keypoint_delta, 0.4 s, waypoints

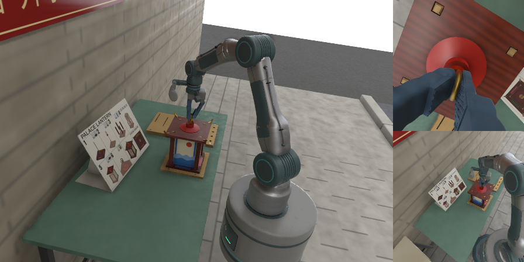R 46 703 1303, 0 100 0, -100 0 -2, 6. Base. Camera 985, 6 51 86, 99 -11 0

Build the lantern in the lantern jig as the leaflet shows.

R500500503486499484515499518 B500500500
